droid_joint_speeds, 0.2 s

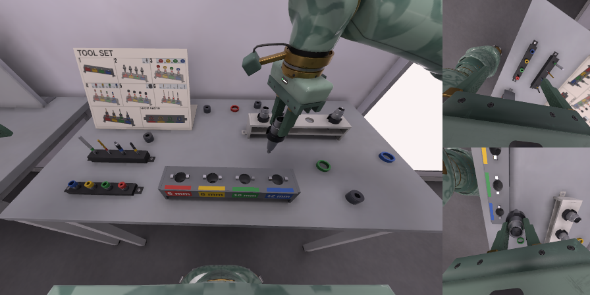R joints 113 36 -79 112 -120 129 -71, 427 -134 1078, 0 -1 -100, 97 23 0, 30. L joints 155 88 -108 126 -139 163 -109, 313 401 1113, 0 1 -100, 98 19 0, 110. Torso joints 273. Base. Head 0 50. Camera 171 0 1303, 64 0 -76, 0 -100 0

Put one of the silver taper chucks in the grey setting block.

[-0.14, -0.40, 0.21, 0.33, 0.05, -0.01, 0.76, 1.00, 0.00, -0.01, 0.00, 0.00, 0.02, -0.01, 0.02, 0.00, 0.000, 0.000, 0.000, 0.00, 0.00, 0.00]
